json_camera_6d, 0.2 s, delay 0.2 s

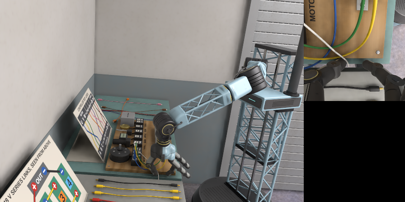R 48 338 1394, -2 86 51, 100 3 -2, 36, tips 0 -31 176, 30 125 157, 0 29 178, -30 122 159. Base. Camera 1612, 8 -94 -32
{"arm": {"position": [0.048, 0.338, 1.394], "rotation": [0.031, -0.510, 0.860, 0.999, 0.033, -0.016], "gripper": 0.036, "thumb": [0.000, -0.031, 0.176], "index": [0.030, 0.125, 0.157], "middle": [0.000, 0.029, 0.178], "ring": [-0.030, 0.122, 0.159]}, "base": [0.000, 0.000, 0.000]}

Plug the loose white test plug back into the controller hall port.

{"arm": {"position": [0.069, 0.340, 1.394], "rotation": [0.030, -0.510, 0.860, 0.999, 0.032, -0.016], "gripper": 0.036, "thumb": [0.000, -0.030, 0.176], "index": [0.030, 0.125, 0.156], "middle": [0.000, 0.029, 0.178], "ring": [-0.030, 0.126, 0.156]}, "base": [0.000, 0.000, 0.000]}
